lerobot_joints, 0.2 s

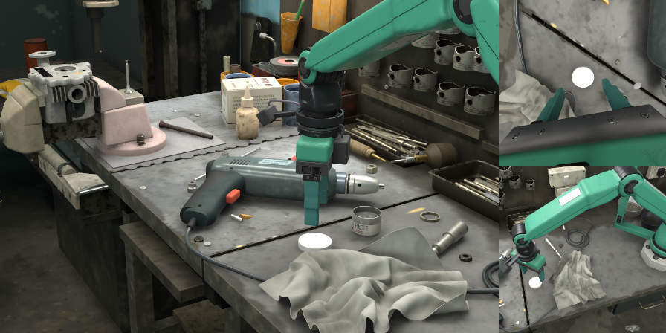R joints 47 47 72 61 -47, 396 -424 69, 0 0 -100, 0 -100 0, 70. Camera 230 610 561, 23 -90 -38, -97 -25 0
{"j1.pos": 47.0, "j2.pos": 47.2, "j3.pos": 71.9, "j4.pos": 61.0, "j5.pos": -47.0, "grip.pos": 64}

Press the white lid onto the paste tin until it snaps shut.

{"j1.pos": 47.0, "j2.pos": 48.3, "j3.pos": 72.2, "j4.pos": 59.5, "j5.pos": -47.0, "grip.pos": 64}
